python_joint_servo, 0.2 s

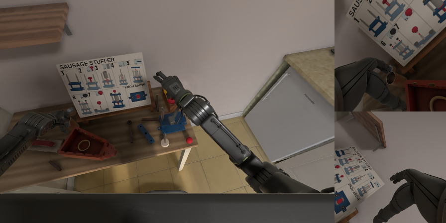R joints 16 20 -41 116 0 -36 18, 521 20 351, 63 31 -71, 53 49 69, 81, tips 13 -11 103, 20 89 104, 5 90 105, -9 34 56, -18 33 50. L joints -8 59 -9 94 28 -46 36, 450 492 168, -1 13 -99, -96 -27 -2, 75, tips 13 4 104, 20 -83 105, 5 -84 105, -8 -33 56, -18 -33 50. Torso joints 934. Base. Head 0 57. Camera 122 2 790, 54 0 -84, 0 -100 0
right.servo_j([0.288, 0.350, -0.709, 2.031, -0.002, -0.624, 0.310])
right.gripper.move(0.081)
right.move_thumb(0.013, -0.011, 0.103)
right.move_index(0.020, 0.089, 0.104)
right.move_middle(0.005, 0.090, 0.105)
right.move_ring(-0.009, 0.034, 0.056)
right.move_little(-0.018, 0.033, 0.050)
left.servo_j([-0.147, 1.027, -0.156, 1.644, 0.491, -0.804, 0.635])
left.gripper.move(0.075)
left.move_thumb(0.013, 0.004, 0.104)
left.move_index(0.020, -0.083, 0.105)
left.move_middle(0.005, -0.084, 0.105)
left.move_ring(-0.008, -0.033, 0.056)
left.move_little(-0.018, -0.033, 0.050)
torso.move(0.934)
base.move(0.000, 0.000, 0.000)
head.move(0.001, 0.999)

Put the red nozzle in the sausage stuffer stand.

right.servo_j([0.287, 0.351, -0.709, 2.030, -0.001, -0.622, 0.310])
right.move_thumb(0.013, -0.010, 0.103)
right.move_little(-0.018, 0.032, 0.050)
left.servo_j([0.179, 0.872, -0.351, 1.297, 0.326, -0.794, 0.465])
left.move_thumb(0.013, 0.005, 0.104)
left.move_ring(-0.009, -0.033, 0.056)
left.move_little(-0.018, -0.033, 0.051)
